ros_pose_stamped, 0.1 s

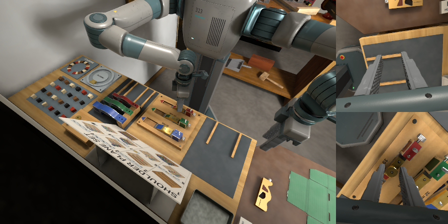R 432 39 53, 0 0 -100, 87 49 0, 31. L 492 407 169, 0 0 -100, 100 -2 0, 40. Base. Camera 870 210 649, -51 -28 -81, -51 86 3
right_pose: {position: {x: 0.4324, y: 0.0386, z: 0.0529}, orientation: {x: 0.505, y: 0.863, z: 0.001, w: 0.000}}
right_gripper: {position: 0.0314}
left_pose: {position: {x: 0.4923, y: 0.4074, z: 0.1689}, orientation: {x: 0.713, y: 0.701, z: -0.002, w: 0.001}}
left_gripper: {position: 0.0398}
base: {forward: 0.0000, left: 0.0000, turn_left: 0.000}

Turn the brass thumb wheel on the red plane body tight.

right_pose: {position: {x: 0.4323, y: 0.0383, z: 0.0530}, orientation: {x: 0.497, y: 0.868, z: 0.001, w: 0.000}}
left_pose: {position: {x: 0.4922, y: 0.4073, z: 0.1690}, orientation: {x: 0.713, y: 0.701, z: -0.001, w: 0.000}}
base: {forward: 0.0001, left: -0.0001, turn_left: 0.000}
